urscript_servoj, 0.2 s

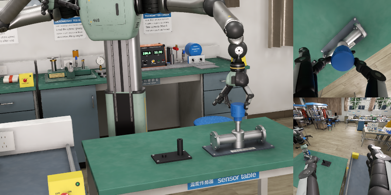R joints 63 58 -30 143 -60 -18 -157, 508 -77 1427, 68 67 -29, 71 -70 7, 126, tips 0 -75 145, 23 74 147, 0 74 147, -23 74 147. L joints 80 70 -103 57 -69 9 -30, 466 656 990, 0 -1 -100, 34 94 -1, 51, tips 0 37 144, 23 -90 139, 0 -32 146, -23 -93 137. Torso joints 914. Base. Camera 2204 686 1437, -95 -23 -23, -22 97 -5
servoj([1.1070, 1.0197, -0.5268, 2.4912, -1.0522, -0.3193, -2.7440]) # right
rq_move(0) # right
set_thumb([0.000, -0.075, 0.145]) # right
set_index([0.023, 0.074, 0.147]) # right
set_middle([0.000, 0.074, 0.147]) # right
set_ring([-0.023, 0.074, 0.147]) # right
servoj([1.3953, 1.2137, -1.7972, 0.9928, -1.2059, 0.1632, -0.5275]) # left
rq_move(152) # left
set_thumb([0.000, 0.037, 0.144]) # left
set_index([0.023, -0.090, 0.139]) # left
set_middle([0.000, -0.032, 0.146]) # left
set_ring([-0.023, -0.093, 0.137]) # left
set_torso([0.914])
set_base([0.000, 0.000, 0.0000])

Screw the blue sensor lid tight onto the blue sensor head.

servoj([1.1067, 1.0192, -0.5272, 2.4903, -1.0520, -0.3196, -2.7450]) # right
servoj([1.4299, 1.2044, -1.8568, 0.9870, -1.1932, 0.1874, -0.9631]) # left
rq_move(181) # left
set_thumb([0.000, 0.003, 0.133]) # left
set_index([0.023, -0.090, 0.140]) # left
set_middle([0.000, 0.016, 0.122]) # left
set_ring([-0.023, -0.089, 0.140]) # left
set_base([0.000, 0.000, -0.0005])
